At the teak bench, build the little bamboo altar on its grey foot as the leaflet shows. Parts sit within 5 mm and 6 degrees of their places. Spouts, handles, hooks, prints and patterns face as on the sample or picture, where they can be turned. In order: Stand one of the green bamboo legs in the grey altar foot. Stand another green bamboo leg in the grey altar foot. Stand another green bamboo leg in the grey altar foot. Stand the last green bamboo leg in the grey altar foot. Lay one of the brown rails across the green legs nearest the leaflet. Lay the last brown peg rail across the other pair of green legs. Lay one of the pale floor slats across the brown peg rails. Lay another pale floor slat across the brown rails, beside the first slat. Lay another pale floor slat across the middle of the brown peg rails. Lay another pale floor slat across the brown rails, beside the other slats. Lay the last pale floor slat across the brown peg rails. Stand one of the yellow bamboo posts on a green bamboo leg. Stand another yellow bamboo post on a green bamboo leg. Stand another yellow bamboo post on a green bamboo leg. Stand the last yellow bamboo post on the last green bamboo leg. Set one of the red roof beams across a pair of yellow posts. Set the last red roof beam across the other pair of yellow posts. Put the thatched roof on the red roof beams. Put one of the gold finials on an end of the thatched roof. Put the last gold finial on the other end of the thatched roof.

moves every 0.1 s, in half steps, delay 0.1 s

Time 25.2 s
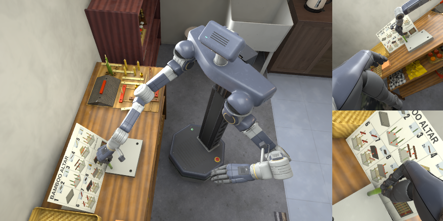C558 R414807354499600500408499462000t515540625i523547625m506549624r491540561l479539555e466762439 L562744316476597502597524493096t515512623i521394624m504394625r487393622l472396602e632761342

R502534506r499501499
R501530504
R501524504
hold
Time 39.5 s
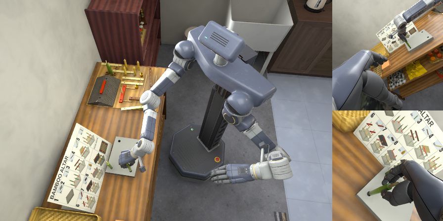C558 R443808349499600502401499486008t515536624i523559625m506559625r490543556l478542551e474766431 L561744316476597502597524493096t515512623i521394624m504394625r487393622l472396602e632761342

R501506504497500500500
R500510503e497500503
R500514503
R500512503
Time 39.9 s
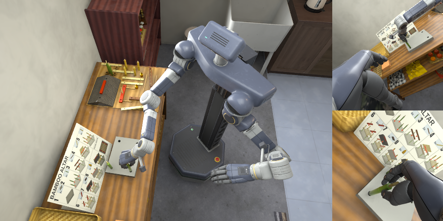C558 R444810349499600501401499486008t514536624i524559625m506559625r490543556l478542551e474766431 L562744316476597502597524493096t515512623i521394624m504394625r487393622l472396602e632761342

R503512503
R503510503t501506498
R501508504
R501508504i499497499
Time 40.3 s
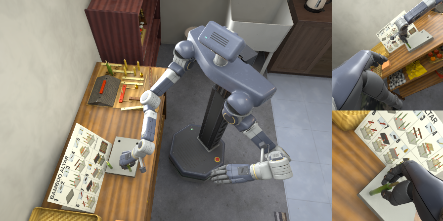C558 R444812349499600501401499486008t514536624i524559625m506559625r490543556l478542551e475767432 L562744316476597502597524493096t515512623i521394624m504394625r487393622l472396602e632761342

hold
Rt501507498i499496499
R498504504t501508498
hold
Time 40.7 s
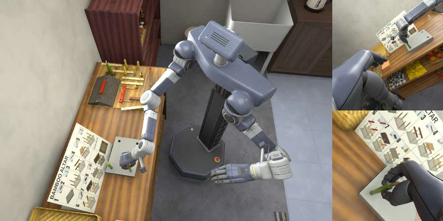C558 R444813349499600501401499486008t514536624i524559625m506559625r490543556l478542551e475767432 L562744316476597502597524493096t515512623i521394624m504394625r487393622l472396602e632761342

Rt501506498i499497499
R501502504t500502500i500499500m500499500
R501500504t500499500i500501500m500501500
Rt500498500i500502500m500502500
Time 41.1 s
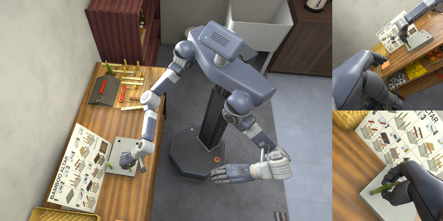C558 R444813349499600501401499486008t514536624i524559625m506559625r490543556l478542551e475767432 L562744316476597502597524493096t515512623i521394624m504394625r487393622l472396602e632761342

R500498503t500498500i500502500m500502500
R500492503
R501486504m500501500
R503478503t500499500r500499502l500499501
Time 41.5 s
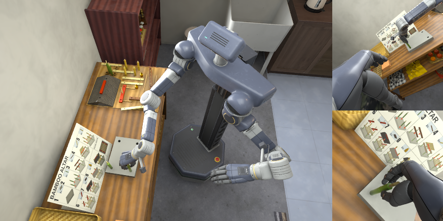C558 R444812349499600501401499486013t514533624i524561625m506561625r490543556l478542551e475767432 L561744316476597502597524493096t515512623i521394624m504394625r487393622l472396602e632761342

R503474503499500498500r500498503l501498502
R503472503r500498504l501498503
R503472503499500498500t501504500i499496500m500497500r500498508l501498507
R504476502i499495500m500496500
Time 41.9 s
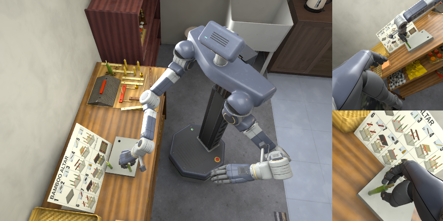C558 R444808349499600500401500486014t514533624i524562625m506562625r490541559l478540553e474766431 L562744316476597502597524493096t515512623i521394624m504394625r487393622l472396602e632761342

R503484503t501504500i500495500
Rt500504500i500495500m500496500
R500500503t500504500i500495500m500496500
Rt500504500i500494500m500496500
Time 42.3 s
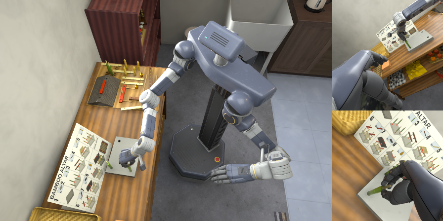C558 R445804349500600500401500486005t515537624i524556626m506558625r490540566l479539559e473765431 L562744316476597502597524493096t515512623i521394624m504394625r487393622l472396602e632761342

R501502502t500504500m500496500
R501502502i500498499m500501500
R500502503t501504498i499498498m500499499r500500499
R501502504t501505498i499498499r500500497l500500498
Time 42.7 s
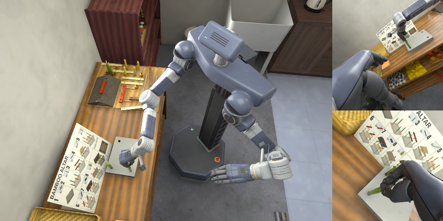C558 R444805349500600500401500486000t515540625i524551626m506554625r490540566l479539559e473765431 L561744316476597502597524493096t515512623i521394624m504394625r487393622l472396602e632761342

R501502504i499497499m500497499l501500497
R500504503r500500497
R500506503t500502500m500498500r500501498l501501498
R500510503r500501498
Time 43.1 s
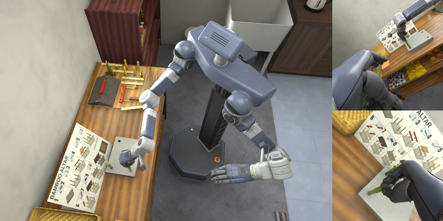C558 R444805349500600500401500486000t515543623i524550625m506554624r490540563l479539557e474765431 L562744316476597502597524493096t515512623i521394624m504394625r487393622l472396602e632761342

R500516503i500499500l500501499
R500524506
R500528506t500504499i500499500m500499500r500500499l500500499
R500530506
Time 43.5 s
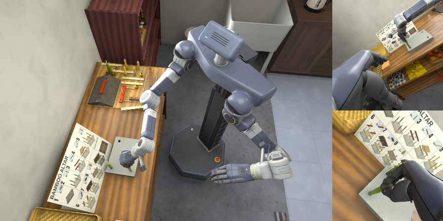C558 R444808349500600500401499486000t515542624i523548624m506552624r490541561l479540555e474766431 L562744316476597502597524493096t515512623i521394624m504394625r487393622l472396602e632761342

R500528506r500501498l500500499
R500522506t501505498i500499500
R501516504
R501518504
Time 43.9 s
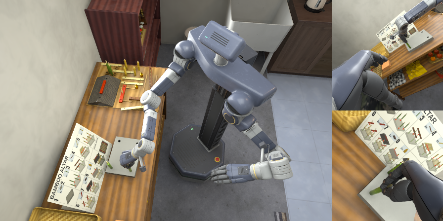C558 R444811349499600499401499486000t515542624i523547624m506551624r490542560l479540554e475767432 L562744316476597502597524493096t515512623i521394624m504394625r487393622l472396602e632761342

hold
hold
R504504505
R507494505
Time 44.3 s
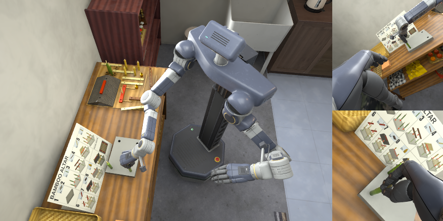C558 R444811349499600499401499486000t515541624i523546624m506551624r490542559l478540554e475767432 L562744316476597502597524493096t515512623i521394624m504394625r487393622l472396602e632761342

R504484505e494490500
R502472506t501504499e490484498
R501454504i499499500
R501438504t501502500r500500501
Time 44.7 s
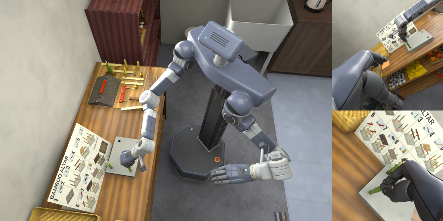C558 R445807349500600500401500486000t515543624i524549625m506552625r490542559l478540554e474766432 L561744316476597502597524493096t515512623i521394624m504394625r487393622l472396602e632761342

R496420514t501498500i500502500m500503500r500500502l500500501
R491412532t500490501i500507500m500508501l500500502
R479428564t500486501i500513500m500511501r500500502
R470454593i500513500m500510500r500500502l500500502e456512565
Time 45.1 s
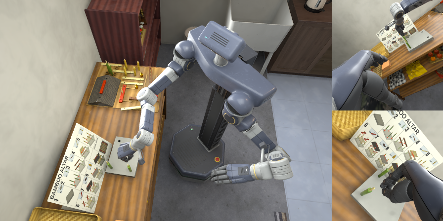C558 R444790353500600500401499486001t515539624i523552626m506557625r490542561l478540555e470761433 L562744316476597502597524494096t515512623i521394624m504394625r487393622l472396602e632761342

R466474607i500511500e456520581
R464482611r500500502l500500502
R464488611
R466492610r500500502
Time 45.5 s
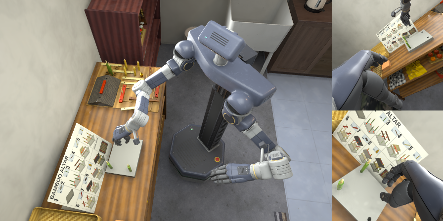C558 R437784376500600499401499486020t515530625i523565626m506565625r490542563l478540557e462766450 L561744316476597502597524493096t515512623i521394624m504394625r487393622l472396602e632761343

R464494608l501500501e486524587
R464494608r500499501e491520587
R464496611r500499501e500522588
R464498611l500499501e507522587
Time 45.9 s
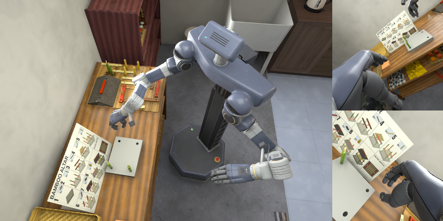C558 R430783400500600500401500486021t515529625i523565626m506565625r490541565l479540559e460772469 L562744316476597502597524493096t515512623i521394624m504394625r487393622l472396602e632761342

R464500608r500499501e516522585
R464500608e521520582
R464500608e526520578
R464502608e531518574
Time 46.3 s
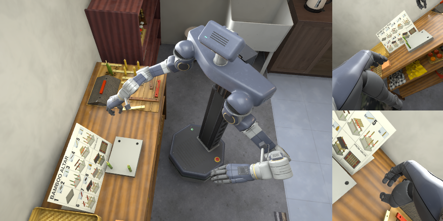C558 R423783424500600500401500486021t515529625i523565626m506565625r490540566l479539559e464777488 L561744316476597502597524493096t515512623i521394624m504394625r487393622l472396602e632761342

R463502610e535516570
R464504611e538514565
R466504610e540514558
R464504608e539510551
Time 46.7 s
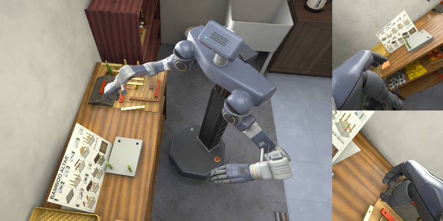C558 R416784448500600500401500486021t515529625i523565626m506565625r490540566l478539559e472780503 L561744316476597502597524493096t515512623i521394624m504394625r487393622l472396602e632761342

R464506608e537506548
R464508608
R464506608
R466506607
